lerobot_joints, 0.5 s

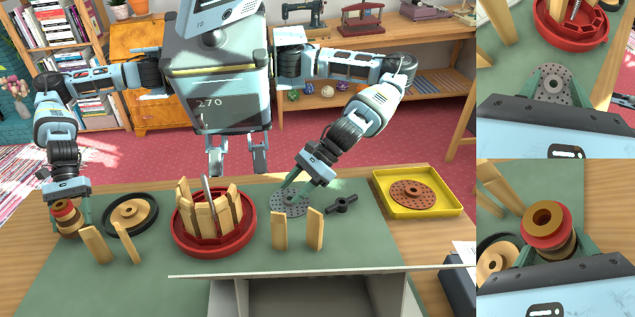R joints 136 74 -121 109 -118 29 36, 600 -381 57, 73 22 -65, 29 -96 0, 71. L joints 114 70 -96 115 -70 35 -35, 509 211 53, 31 -70 -64, -91 -41 0, 56. Torso joints 377. Base. Camera 1116 170 644, -79 -11 -60, -6 99 -12
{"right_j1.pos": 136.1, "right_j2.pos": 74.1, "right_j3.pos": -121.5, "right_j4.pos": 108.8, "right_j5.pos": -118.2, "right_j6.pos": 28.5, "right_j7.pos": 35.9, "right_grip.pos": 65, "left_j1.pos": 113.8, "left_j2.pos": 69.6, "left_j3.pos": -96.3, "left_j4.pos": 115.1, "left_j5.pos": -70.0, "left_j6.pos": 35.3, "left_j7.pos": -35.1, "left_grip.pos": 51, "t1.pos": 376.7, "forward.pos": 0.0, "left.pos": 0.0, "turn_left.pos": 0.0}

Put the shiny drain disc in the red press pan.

{"right_j1.pos": 136.1, "right_j2.pos": 74.2, "right_j3.pos": -121.4, "right_j4.pos": 109.0, "right_j5.pos": -118.2, "right_j6.pos": 28.6, "right_j7.pos": 35.9, "right_grip.pos": 56, "left_j1.pos": 111.4, "left_j2.pos": 69.1, "left_j3.pos": -96.7, "left_j4.pos": 114.2, "left_j5.pos": -70.5, "left_j6.pos": 33.3, "left_j7.pos": -36.7, "left_grip.pos": 51, "t1.pos": 376.8, "forward.pos": -0.1, "left.pos": -0.1, "turn_left.pos": 0.0}
